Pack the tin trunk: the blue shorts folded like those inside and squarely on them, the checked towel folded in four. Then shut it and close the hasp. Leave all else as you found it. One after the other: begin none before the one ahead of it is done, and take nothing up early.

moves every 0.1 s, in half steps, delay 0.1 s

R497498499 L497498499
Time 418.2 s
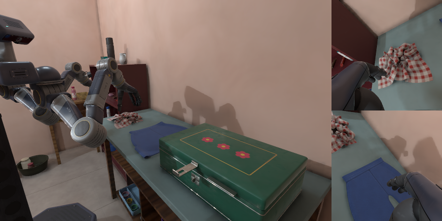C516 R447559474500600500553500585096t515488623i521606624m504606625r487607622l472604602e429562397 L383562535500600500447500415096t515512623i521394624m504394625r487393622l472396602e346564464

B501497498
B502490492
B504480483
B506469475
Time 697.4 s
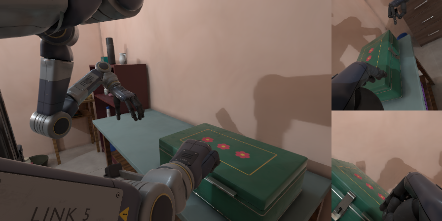C516 R517566346535575556540433563000t521544580i517547624m506543574r490540567l478538559e451502250 L457559427514599491419517556096t515512623i521398626m504394626r487393622l472399604e402550391

hold
L501500502
hold
hold
hold
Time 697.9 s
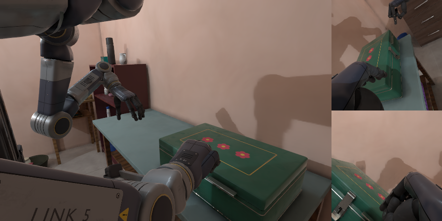C516 R517566346535575556540433563000t521544580i517547624m506543574r490540567l478538559e451503250 L458559427514599490419517556096t515512623i521398626m504394626r487393622l472399604e403550391

Rt500501501i499504501
Rt500500513i499514504m500501510r500499503l500500501
Rt497485536i499534505m499508530r500499521l501498512
Rt495458541i501547501m498535546r498523548l499508536
Rt495448526i503542497m498554537r496558549l494540546
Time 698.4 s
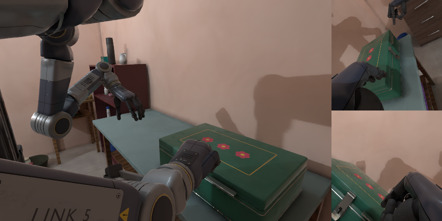C516 R517566346535575556540433563024t518528617i516580629m505554608r489541594l478536577e451503250 L458559427514599491419517556096t515512623i521398626m504394626r487393622l472399604e403550391

Rt498464508i503522497m499546518r498559529l493561529
Rt499482499i503512497m500524503l496551505
Rt500493498m500513499r501515498l500523495
Rr500509498l501509496
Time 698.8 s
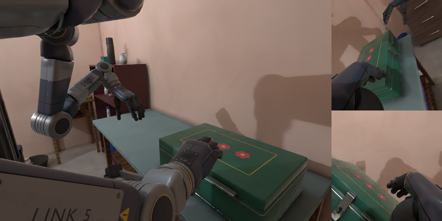C516 R517566346535575556540433563096t515491624i520604625m504600626r487599623l472596606e451503250 L458559427514599490419517556096t515512623i521398626m504394626r487393622l472399604e403550391

hold
Rt500499500
Rr500501500l500502499
hold
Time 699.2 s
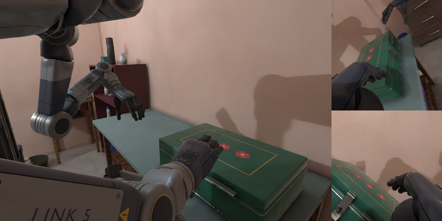C516 R517566346535575556540433563096t515488623i521606624m504606625r487607621l472602603e451503250 L458559427514599490419517556096t515512623i521398626m504394626r487393622l472399604e403550391

hold
Rl500501499
hold
Rl499500500
Rl500499501
hold
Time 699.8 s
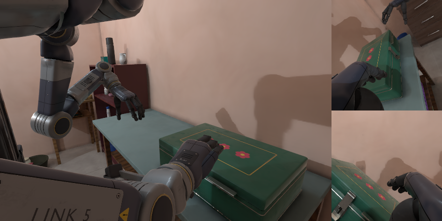C516 R517566346535575556540433563096t515488623i521606624m504606625r487607621l472603603e451503250 L458559427514599491419517556096t515512623i521398626m504394626r487393622l472399604e403550391

Rl501500500
Rl500502499
hold
hold
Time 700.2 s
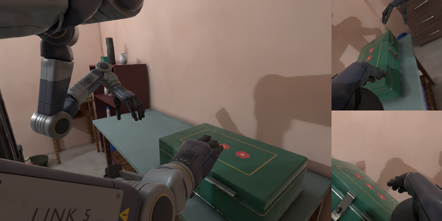C516 R517566346535575556540433563096t515488623i521606624m504606625r487607621l472605602e451503250 L458559427514599490419517556096t515512623i521398626m504394626r487393622l472399604e403550391

hold
hold
hold
hold
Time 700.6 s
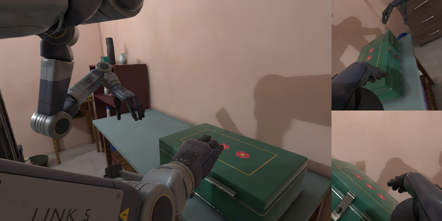C516 R517566346535575556540433563096t515488623i521606624m504606625r487607621l472605602e451503250 L458559427514599490419517556096t515512623i521398626m504394626r487393622l472399604e403550391

done
